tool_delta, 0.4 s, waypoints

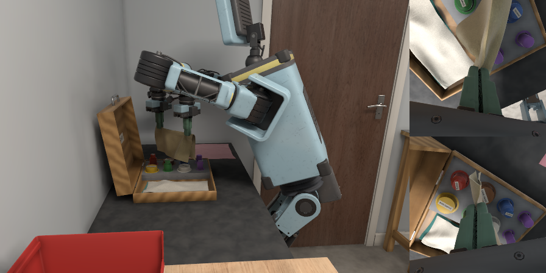R -202 322 1274, 0 100 1, 66 -1 75, 2. L -70 322 1160, 0 100 0, 66 0 76, 2. Base. Camera 1332, 0 28 96, 100 0 0

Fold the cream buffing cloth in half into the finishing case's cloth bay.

R509518500500500503498 L509513500500500503498 B499505513
